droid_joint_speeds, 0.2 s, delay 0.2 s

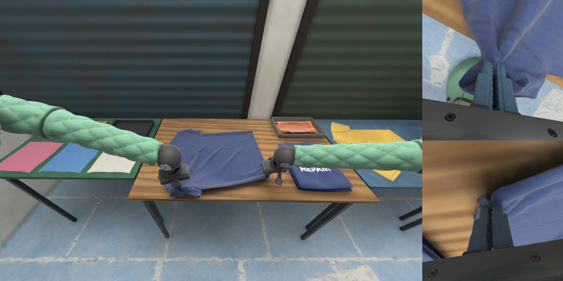R joints 87 63 -117 126 52 -60 72, 623 -297 859, 30 3 -95, -7 100 1, 4. L joints 98 45 -122 137 67 -70 -69, 510 148 923, 10 3 -99, 26 -97 0, 3. Torso joints 747. Base. Head 0 41. Camera 147 -1 1513, 75 0 -66, 0 -100 0

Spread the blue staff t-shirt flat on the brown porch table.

[-0.19, 0.07, -0.01, 0.13, -0.61, 0.03, 0.31, 1.00, -0.10, 0.02, -0.06, -0.22, 0.56, 0.23, -0.47, 1.00, 0.001, 0.000, 0.000, 0.00, 0.00, 0.00]
